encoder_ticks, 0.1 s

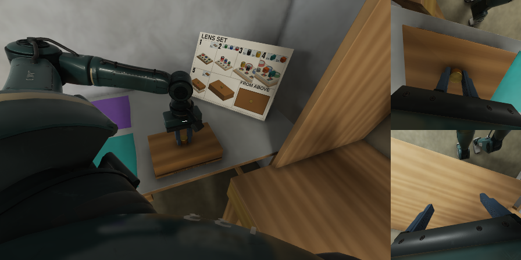R joints 126 70 -114 138 -75 89 -115, 297 -250 1071, 0 -1 -100, 0 100 -1, 110. L joints 88 78 -105 120 82 -76 104, 355 340 925, -1 -1 -100, -87 49 1, 27. Torso joints 442. Base. Head 41 46. Camera 90 54 1371, 52 46 -72, 66 -75 0
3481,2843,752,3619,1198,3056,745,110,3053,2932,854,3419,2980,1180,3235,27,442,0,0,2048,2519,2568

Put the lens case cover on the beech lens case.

3481,2843,752,3619,1198,3056,744,110,3048,2931,852,3419,2975,1185,3238,0,442,0,0,2048,2519,2568
